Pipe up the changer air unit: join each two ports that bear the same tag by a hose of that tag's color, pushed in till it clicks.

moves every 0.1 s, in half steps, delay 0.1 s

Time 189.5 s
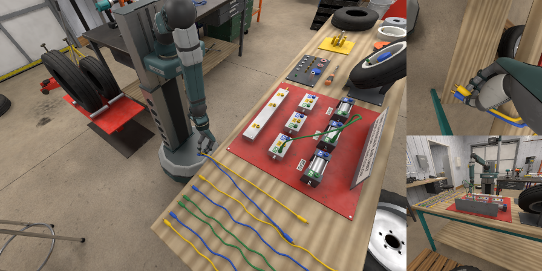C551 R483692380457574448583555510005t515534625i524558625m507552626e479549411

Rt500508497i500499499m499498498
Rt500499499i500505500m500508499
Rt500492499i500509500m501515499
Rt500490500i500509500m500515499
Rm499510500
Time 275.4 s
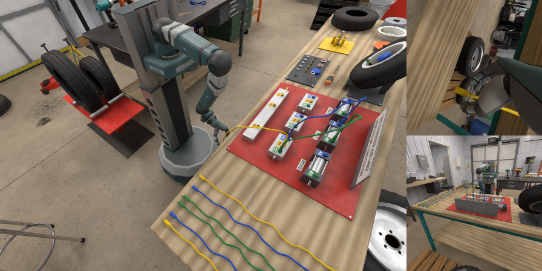C551 R511719412500561421599513510033t516523624i524571625m506571625e509599423

Rt500509498i499496499m500496499
R499502502t499495502i500503501m500503502
Rt499495501m500502501
hold
hold
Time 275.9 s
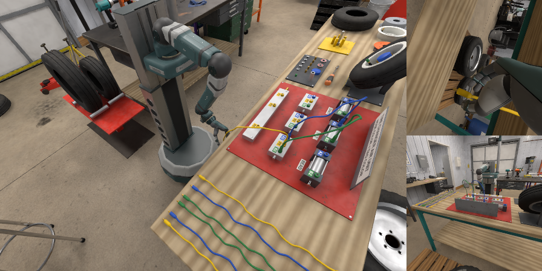C551 R510720413501560420599512510031t515524624i523570626m506570625e509601423

R501500496502502501500t500503500i500498500m500499500
R501500490t501509499i500495499m500496499
R502500491502502501500t501503500i500498500m500499500
Rt501507499i500496499m500496499
R500500500t500497500i501500500m500500501
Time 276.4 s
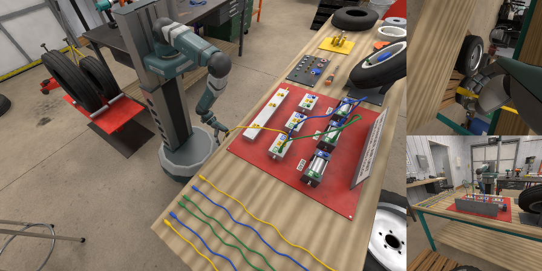C551 R511720411499561421599512509025t515528624i523568625m506568625e509600423

hold
Rt499501501i500497501m500496501
Rt500503501m500495500
Ri500495500m500494499
Rt500505500i500493500m500494500
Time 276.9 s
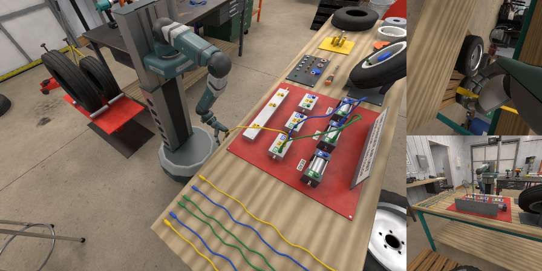C551 R511720411499561421599512509019t515529625i524564626m506564626e509600423

Rt500505500i500494500m500495500
Rt500505500i500494500m500495500
Rt500505500i500493500m500494500
Rt500500499i500498500m500494500
Ri499499499m500494500
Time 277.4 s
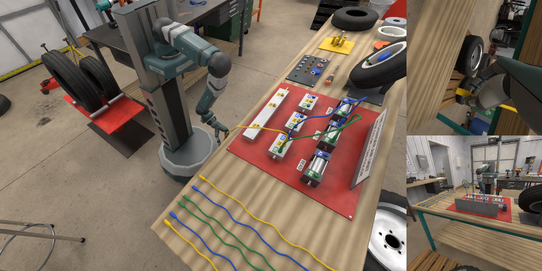C551 R511720411499561421599512509008t515534625i525557627m507556626e509600423

Rt500500499m500494499
Rm500494499
Rt500503499i500497499m500498499
Rt501508498i500495499m499498498
Rt501512497i499493498m499496497
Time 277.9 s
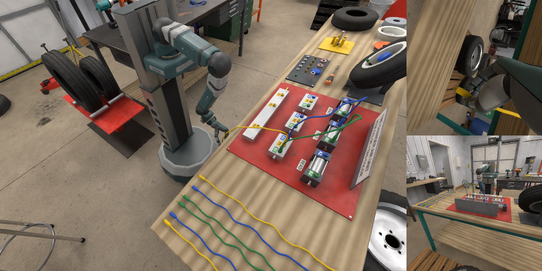C551 R511720411499561421599512509007t515532624i524556625m507550626e509600423

Rt501513497
Rt501510497i499495498m500496498
Rt501509498
Rt502510497i499494498
Rt502512497m499495498
